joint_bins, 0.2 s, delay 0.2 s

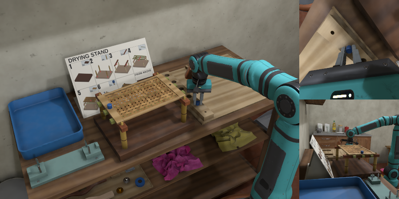R joints 5 -6 118 0 68 26, 568 -45 51, 0 0 -100, 52 86 0, 19. Base. Camera -347 675 975, 70 -35 -62, -48 -88 -4

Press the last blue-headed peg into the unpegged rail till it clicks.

128 126 124 128 134 128 1 128 128 128
